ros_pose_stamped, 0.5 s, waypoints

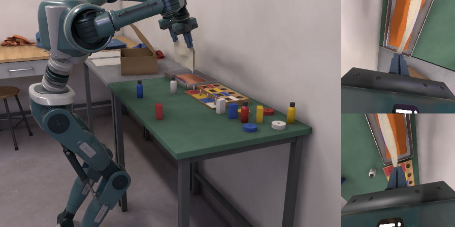R 573 -43 996, 28 -1 -96, 96 -6 28, 2. L 589 143 998, 29 -2 -96, -96 5 -29, 2. Base. Camera -304 -1641 1305, 41 85 -34, 90 -44 -1
right_pose: {position: {x: 0.5733, y: -0.0431, z: 0.9955}, orientation: {x: 0.721, y: 0.678, z: 0.100, w: 0.101}}
right_gripper: {position: 0.0023}
left_pose: {position: {x: 0.5886, y: 0.1433, z: 0.9983}, orientation: {x: -0.680, y: 0.718, z: -0.106, w: 0.100}}
left_gripper: {position: 0.0021}
base: {forward: 0.0000, left: 0.0000, turn_left: 0.000}

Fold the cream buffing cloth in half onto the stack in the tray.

right_pose: {position: {x: 0.6377, y: -0.0356, z: 0.9733}, orientation: {x: 0.715, y: 0.673, z: 0.133, w: 0.138}}
right_gripper: {position: 0.0040}
left_pose: {position: {x: 0.6534, y: 0.1499, z: 0.9759}, orientation: {x: -0.674, y: 0.713, z: -0.142, w: 0.132}}
left_gripper: {position: 0.0000}
base: {forward: -0.0004, left: -0.0005, turn_left: 0.000}
